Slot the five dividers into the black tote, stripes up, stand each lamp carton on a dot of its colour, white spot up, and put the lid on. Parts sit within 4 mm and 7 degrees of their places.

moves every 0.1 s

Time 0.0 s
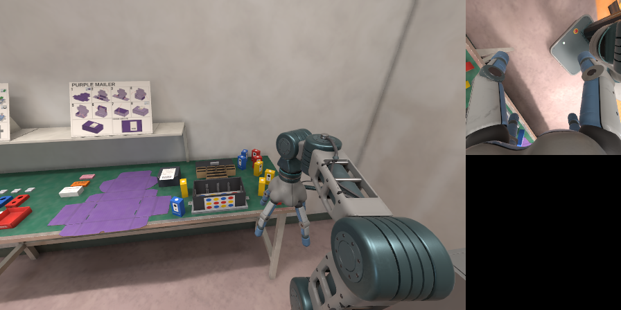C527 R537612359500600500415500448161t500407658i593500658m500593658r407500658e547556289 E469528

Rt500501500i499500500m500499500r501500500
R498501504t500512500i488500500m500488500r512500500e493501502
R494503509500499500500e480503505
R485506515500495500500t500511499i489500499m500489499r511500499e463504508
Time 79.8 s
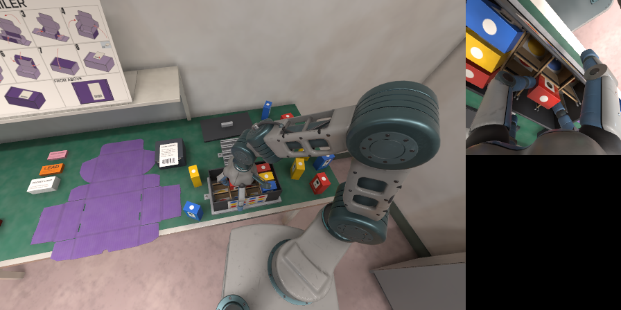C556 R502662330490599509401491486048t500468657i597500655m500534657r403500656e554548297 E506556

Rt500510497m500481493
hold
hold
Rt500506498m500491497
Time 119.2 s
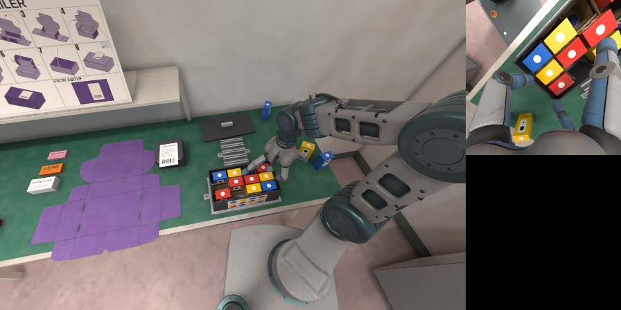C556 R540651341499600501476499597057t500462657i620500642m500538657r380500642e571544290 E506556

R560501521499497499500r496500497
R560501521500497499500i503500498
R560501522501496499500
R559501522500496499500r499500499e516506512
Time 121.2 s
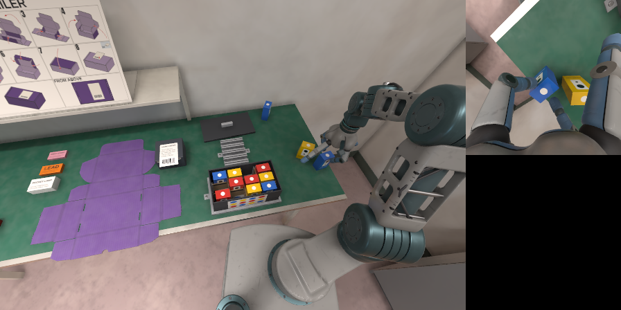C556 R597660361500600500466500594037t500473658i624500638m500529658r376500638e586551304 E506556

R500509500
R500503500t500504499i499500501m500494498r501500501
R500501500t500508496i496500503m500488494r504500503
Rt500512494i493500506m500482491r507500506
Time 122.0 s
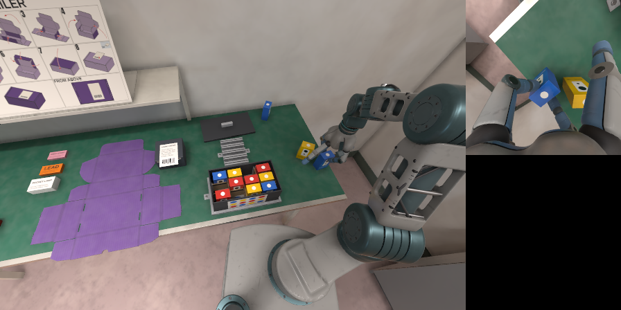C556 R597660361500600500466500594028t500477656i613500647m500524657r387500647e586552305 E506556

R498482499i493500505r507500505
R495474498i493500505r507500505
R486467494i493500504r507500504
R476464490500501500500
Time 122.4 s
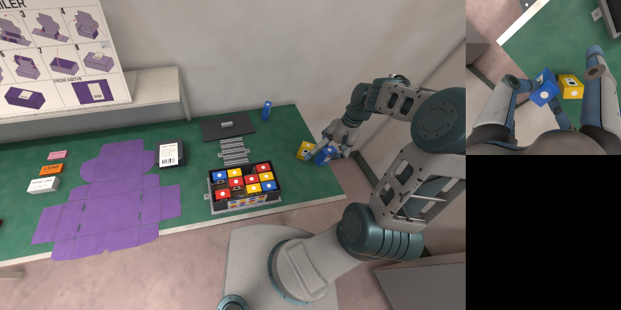C556 R593649359500600500466500594028t500478656i604500653m500524657r396500653e584549299 E506556

R464465485500502500500
R455469480499503500500i496500502r503500502
R449476478499503501500i496500502r504500502
R446482477499503501500
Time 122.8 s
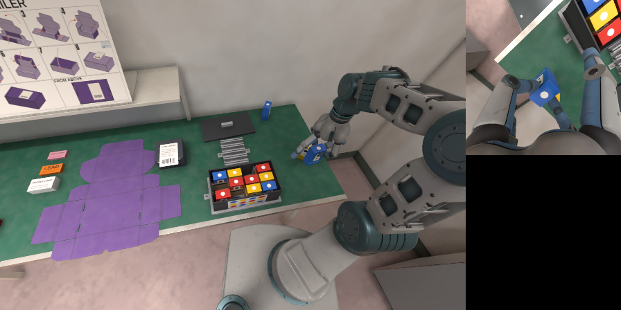C556 R574637351500600500470500595027t500478656i600500655m500524657r400500655e578545286 E507556

R445486476499503501500i497500501r501500500
R444489475499503501500r501500500
R443492475i498500501r502500501
R443494475499502500500
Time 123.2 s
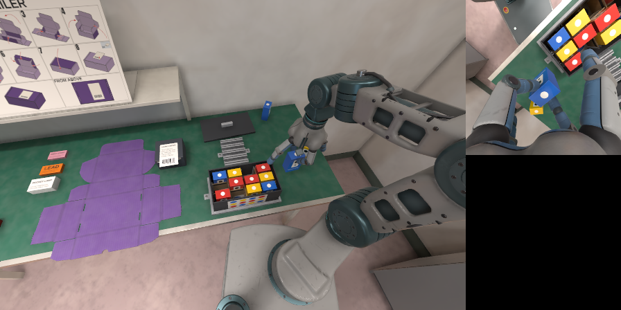C556 R550632341501600501474500597027t500478656i598500656m500524657r402500656e577545278 E506556

R442496475499503500500
R442497475499503501500
R443498475499503501500
R444500475499502501500
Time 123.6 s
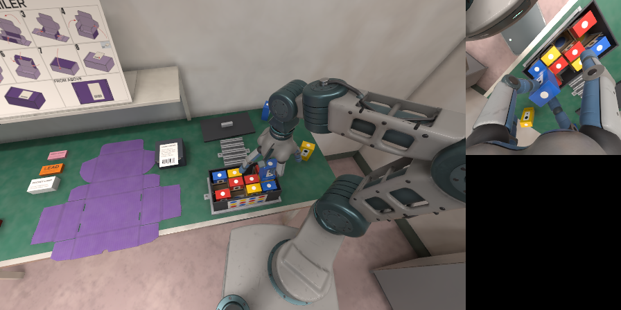C556 R526631330501600500479500598027t500478656i597500656m500524657r403500656e577545282 E506556

R448501477499502501500
R453501479
R461502483
R470503487
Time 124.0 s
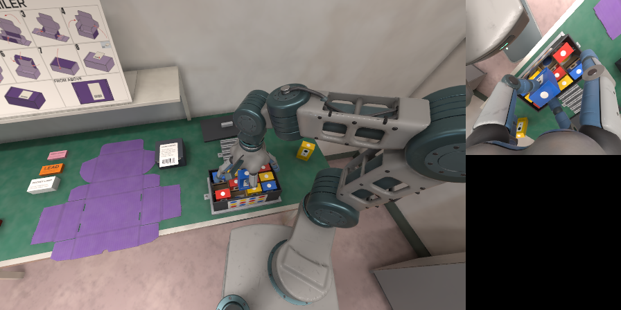C556 R508632322501600500480500598027t500478656i597500656m500524657r403500656e570545290 E506556

R480504491
R489504494
R495502498
R499501499
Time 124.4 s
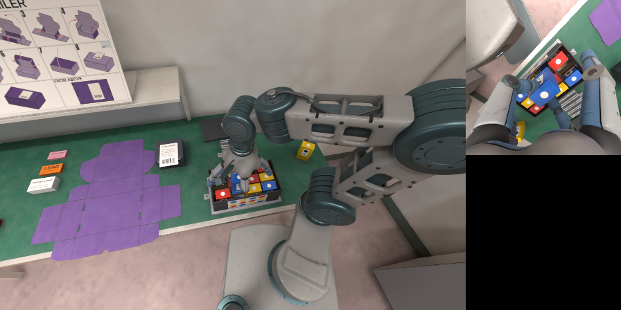C556 R504633320500600500480500598027t500478656i597500656m500524657r403500656e566545293 E506556

R500500500
hold
R501500500501501501500
R503505497503501504500
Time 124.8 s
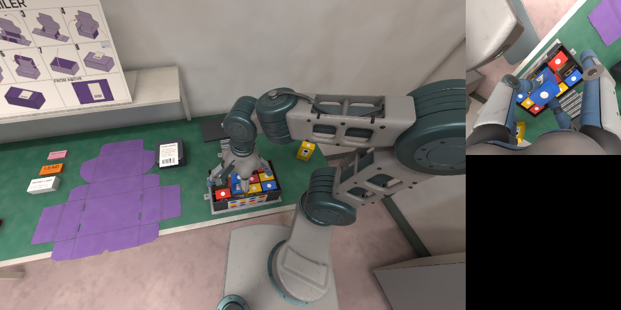C556 R504633320499600501481499598027t500478656i597500656m500524657r403500656e567545293 E506556

R506510494505500507500e519500490
R507517494506499508500
R506522495506500508500
R502522498503500506500
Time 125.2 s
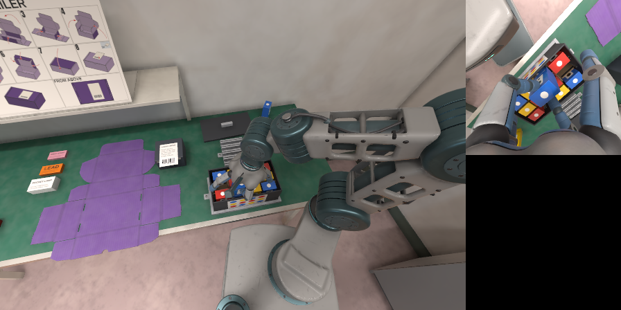C556 R506641318488599509481489598027t500478656i597500656m500524657r403500656e574545290 E506556

R501518499e495498496
R503511498e494498495
R504505497500500500500e498499496
R500505500499500498500e492500502
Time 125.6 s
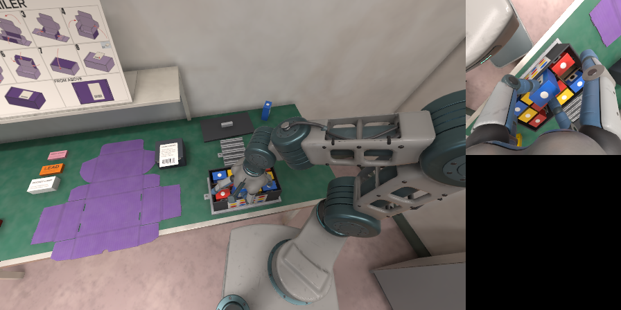C556 R507646318488599509481489598027t500478656i597500656m500524657r403500656e572544288 E507556

R496510503497500495500
R492515505495500493500
R492518506494500493500
R494516505496500494500
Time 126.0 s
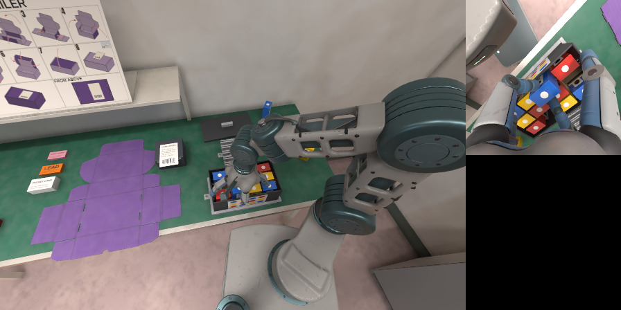C556 R504653319497600502480498598027t500478656i597500656m500524657r403500656e561545294 E506556

R497512502498500496500
R499506501
hold
hold
hold
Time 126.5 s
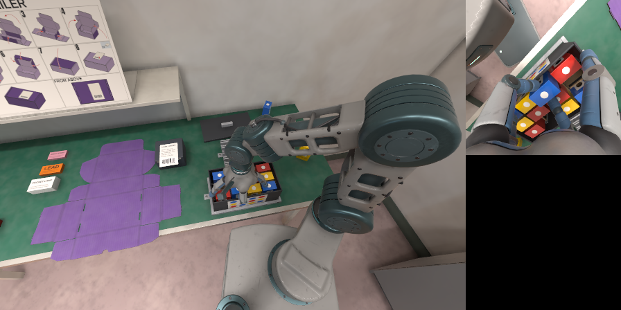C556 R504655320500600501480499598027t500478656i597500656m500524657r403500656e556545296 E506556

R500499500t500505498m500491496
R500498500t500501500m500501500
Rt500498500m500502500
R500497500t500496500m500504500
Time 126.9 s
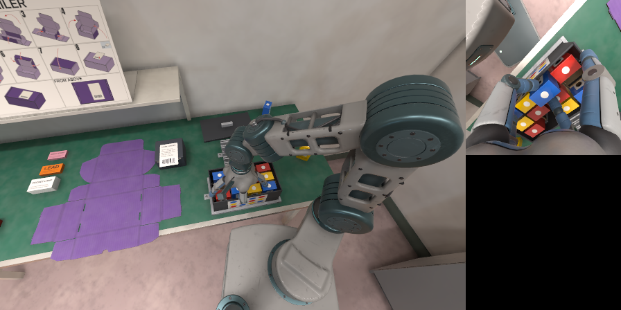C556 R504654320500600501480499598032t500476657i597500656m500527657r403500656e556545296 E506556

R501492504t500488500i508500496m500510500r492500496
R504487511t500477500i515500491m500521500r485500491
R510487528500502500500i515500491r480500487
R515490545500504500500t500489500i514500490m500512500r483500488
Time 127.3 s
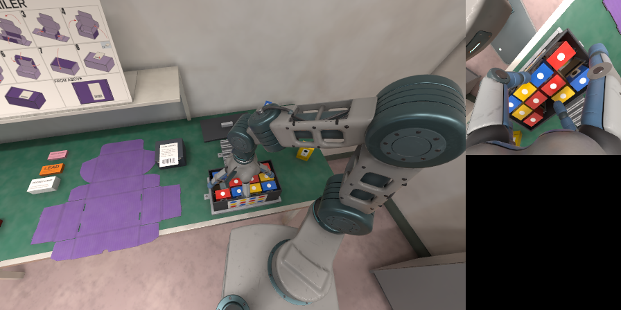C556 R506649328500600501482499598072t500454657i611500648m500545657r386500646e559545296 E506556

R519495556500506500500i512500491r488500491
R520498559501508500500i509500493r493500494
R520500560502510501500i506500495
R520501560502511501500i504500496r498500498
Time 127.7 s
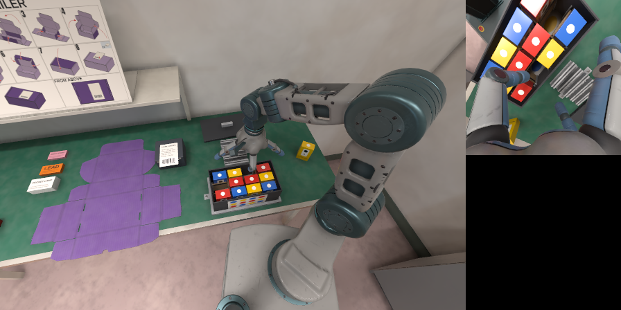C556 R515649353499600501494499600076t500453657i622500640m500547657r377500639e557547304 E507556

R521501561502511500500
R520500561503510500500i502500499r499500499
R519501561503510500500i500500501
R520501560502511500500i501500500
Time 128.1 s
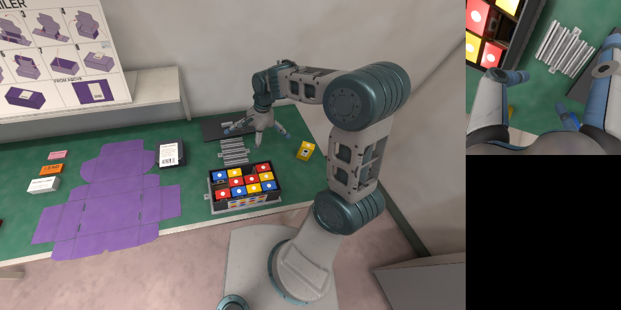C556 R523649379499600503509497600076t500453657i624500638m500547657r376500638e554551317 E506556

R520501560502511500500e497519536
R520502560503511500500e498522536
R519502560503511500500
R518502561503510500500
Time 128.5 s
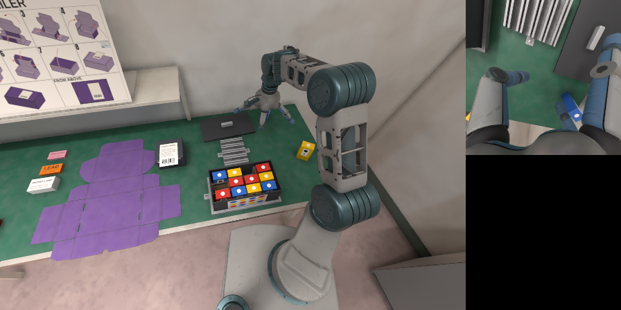C556 R532649405499600505525495597076t500453657i624500638m500547657r376500638e552560333 E506556

R518503560502509500500
R518504558502509500500
R516505553502507500500
R513506547502504500500
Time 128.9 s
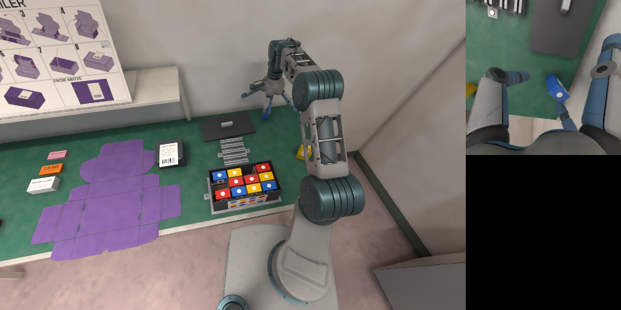C556 R540651428499600506535495593076t500453657i624500638m500547657r376500638e550574351 E506556

R510506538502502499500
R507507529
R503507518
R501507509
